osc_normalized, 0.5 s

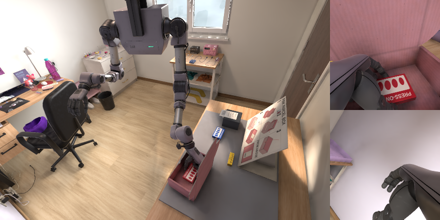R 459 -290 310, 47 4 -88, 88 8 47, 54, tips 15 12 125, 24 81 125, 5 81 125, -14 81 122, -35 82 110. L 555 375 38, 43 -17 -88, -27 -96 6, 38, tips 15 -9 124, 23 -79 126, 5 -45 63, -12 -43 56, -28 -40 51. Base. Camera 1017 403 865, -74 -24 -63, -24 97 -8

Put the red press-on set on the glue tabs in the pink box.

[0.000, 0.000, 0.000, 0.000, 0.000, 0.000, -0.14, 0.000, 0.000, 0.000, 0.000, 0.000, 0.000, 0.000, 0.000, 0.000, 0.000, 0.000, 0.000, 0.000, 0.000, 0.000, -0.003, -0.001, 0.167, 0.000, 0.000, 0.000, 0.01, -0.001, 0.046, 0.000, 0.007, -0.057, 0.001, 0.000, 0.008, 0.040, -0.001, 0.008, 0.040, 0.005, 0.013, 0.032, 0.000, 0.000, 0.000]
